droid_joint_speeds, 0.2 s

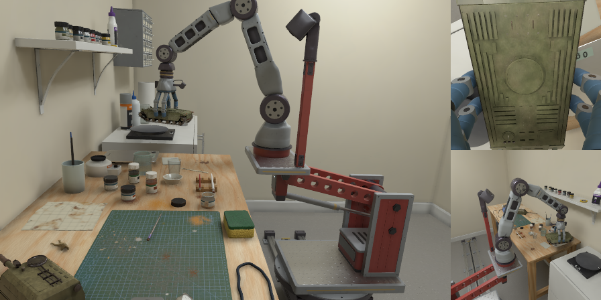R joints 13 16 112 1 53 -83, 772 -105 183, 0 1 -100, 36 93 1, 105, tips 18 -61 147, 18 60 147, -18 60 147, -18 -61 147. Torso joints 334. Base. Camera 647 1461 420, -9 -96 -25, -100 8 5

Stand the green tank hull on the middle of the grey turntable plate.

[0.35, 0.29, -0.45, -0.07, 0.14, -0.31, 0.28, 0.000, 0.000, 0.000, 0.000, 0.000, 0.000, 0.000, 0.000, 0.000, 0.000, 0.000, 0.000, 0.000, 0.000, 0.000, 0.00]
